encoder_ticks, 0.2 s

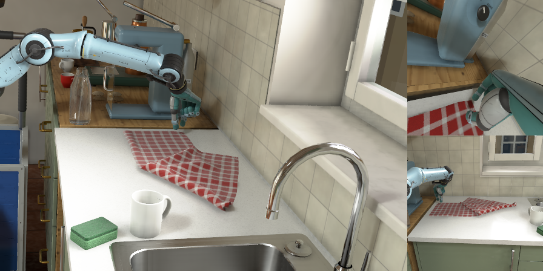R joints -74 34 5 59 35 66 -72, 366 815 42, 1 0 -100, -71 71 0, 15, tips 17 32 148, 18 79 150, 7 52 88, -11 48 78, -26 47 71. Camera 2249 284 711, -89 30 -34, 28 95 11
1210,2436,2100,2721,2449,2798,1232,15,17,32,148,18,79,150,7,52,88,-11,48,78,-26,47,71

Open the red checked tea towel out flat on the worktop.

1211,2436,2105,2726,2452,2791,1226,15,18,32,148,19,78,149,7,52,88,-12,48,79,-25,47,71
